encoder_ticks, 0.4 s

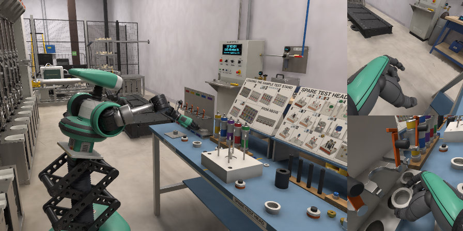R joints 125 20 -124 77 -124 81 -7, 751 -194 852, 74 -1 -67, -1 -100 0, 35, tips 16 12 124, 15 78 125, 6 45 63, -10 42 56, -22 42 51. L joints 8 63 27 127 49 -68 90, 564 376 920, 57 -47 -68, -63 -77 1, 52, tips 15 -1 124, 15 -92 125, 6 -44 74, -10 -40 66, -21 -39 60. Torso joints 118. Base. Camera -507 -1544 1407, 60 76 -25, 79 -62 0
3471,2274,633,2929,632,2973,1964,35,16,12,124,15,78,125,6,45,63,-10,42,56,-22,42,51,2136,2765,2360,3489,2604,1277,3077,52,15,-1,124,15,-92,125,6,-44,74,-10,-40,66,-21,-39,60,118,0,0,2048

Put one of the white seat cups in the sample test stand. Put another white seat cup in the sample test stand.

3464,2253,628,2896,607,2963,1977,20,16,30,122,16,62,123,6,45,63,-11,42,56,-21,41,52,2136,2765,2361,3490,2604,1277,3077,52,15,-1,124,15,-92,125,6,-44,74,-10,-40,66,-21,-39,60,118,0,0,2048
